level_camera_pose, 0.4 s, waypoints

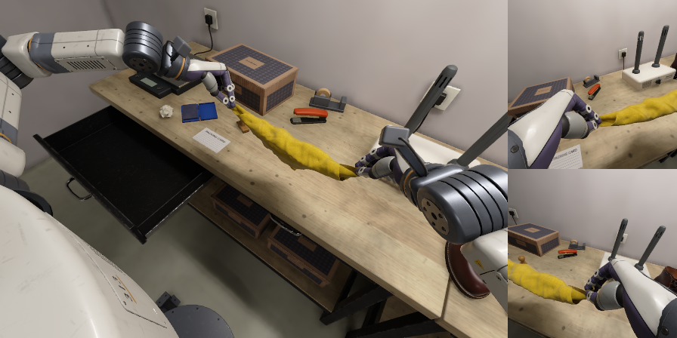R 231 359 301, -32 86 40, 60 -14 78, 0, tips 15 43 124, 23 53 125, 6 54 125, -10 43 56, -22 42 51. L -52 360 517, 45 87 -18, -60 14 -79, 0, tips 14 -45 124, 23 -48 125, 5 -51 126, -10 -43 56, -22 -42 51. Base. Camera 1510, 2 77 64, 100 -3 0
R558590325468586540560486578000t500500500i500500500m500500500r500500500l500500500 L487590379545587482440514421000t500500500i500500500m500500500r500500500l500500500 B500500500

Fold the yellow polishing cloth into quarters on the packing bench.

R549594314468586540560486579000t501509497i499496498m500495497 L478594368545587481440514421000t502490496i498505498m500506497l501501501
